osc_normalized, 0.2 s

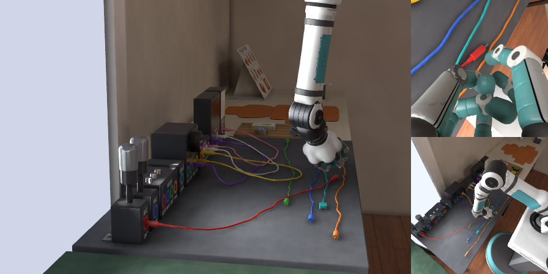R 386 -60 45, -29 -64 -71, -96 20 21, 20, tips 0 11 128, 25 -8 147, 15 21 147, 14 -9 108, 21 8 84. Base. Camera 407 1730 519, 18 -96 -21, -98 -19 0

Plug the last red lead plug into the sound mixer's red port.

[-0.021, -0.088, -0.116, 0.001, 0.004, 0.080, 0.56, 0.000, 0.000, 0.013, 0.000, 0.000, 0.000, 0.000, 0.000, 0.000, 0.000, -0.001, -0.009, 0.000, 0.000, 0.000, 0.000, 0.000, 0.000]
